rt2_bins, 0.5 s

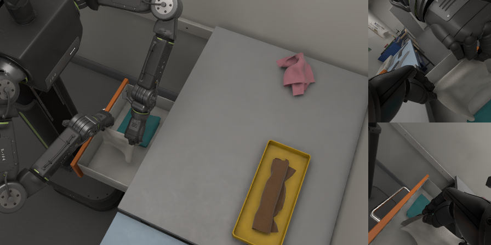R 253 -57 894, 0 0 -100, 0 100 0, 0, tips 11 30 105, 20 41 105, 6 42 105, -9 36 47, -18 35 43. L 379 -57 894, -1 0 -100, 0 100 0, 0, tips 12 -30 106, 19 -42 105, 6 -42 106, -8 -36 47, -18 -35 43. Base. Camera 806 -534 2172, -20 42 -88, 91 41 -1

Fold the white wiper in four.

0 128 127 128 128 128 128 255 128 128 128 128 128 128 128 128 128 128 128 128 128 128 128 128 128 128 128 128 128 255 128 128 128 128 128 128 128 128 128 128 128 128 128 128 128 128 128 128
